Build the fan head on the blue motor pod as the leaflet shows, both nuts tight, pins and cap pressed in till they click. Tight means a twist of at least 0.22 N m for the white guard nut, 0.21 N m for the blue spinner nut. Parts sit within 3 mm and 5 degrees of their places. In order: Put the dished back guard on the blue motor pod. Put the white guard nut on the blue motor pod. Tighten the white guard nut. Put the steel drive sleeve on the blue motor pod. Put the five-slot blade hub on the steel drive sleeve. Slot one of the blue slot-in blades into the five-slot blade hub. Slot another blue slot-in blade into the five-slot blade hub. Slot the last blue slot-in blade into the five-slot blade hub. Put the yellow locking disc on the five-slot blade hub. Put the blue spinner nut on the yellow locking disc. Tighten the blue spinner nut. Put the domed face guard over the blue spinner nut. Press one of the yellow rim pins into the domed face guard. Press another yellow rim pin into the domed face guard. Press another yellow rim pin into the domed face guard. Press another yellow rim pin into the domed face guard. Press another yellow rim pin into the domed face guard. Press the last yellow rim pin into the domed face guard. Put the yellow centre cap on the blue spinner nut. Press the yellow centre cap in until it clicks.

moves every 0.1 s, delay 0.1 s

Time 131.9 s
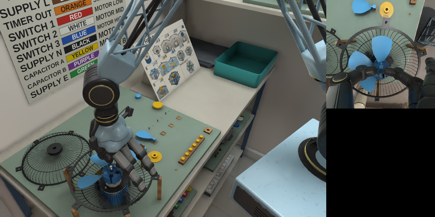C538 R467649372501600499584498446016t500478658i530620661m500518660r470624656e539492383

R495505504
R497508502
R499509500r500499501
R501507500
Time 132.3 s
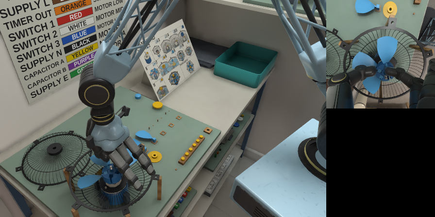C538 R464650374502600499584498446020t500478657i530624657m500521660r470625657e537494385

hold
R500500500
R500493500
R501483501500502500500
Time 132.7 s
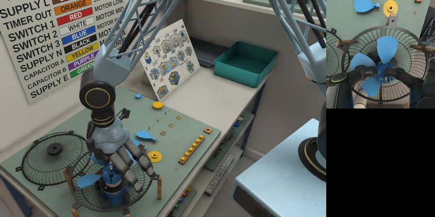C538 R465652374502600499584498446019t500477657i530624657m500520659r470625657e536494385

R503474504500508500500e517486491
R504471507500516500500
R506477510500526500500
R508486514500535500500
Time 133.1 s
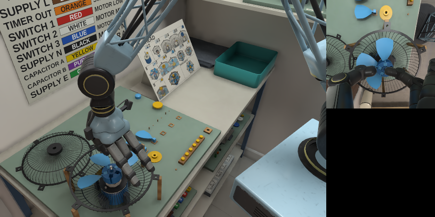C538 R465643375501600499577498436020t500477657i530624657m500520660r470625657e542489382

R509496517500541500500
R510501517500543500500
R511504517500544499500
R511504518499544499500
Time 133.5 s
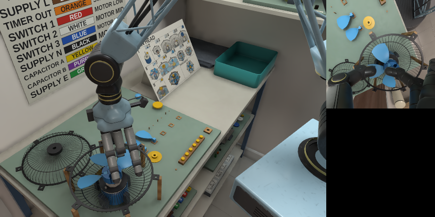C538 R469640381500600498529498404020t500477657i530624657m500520660r470625657e547486378

R510504518500544500500
R510504518500544500500
R511504517500544500500e498498489
R511504518500544500500
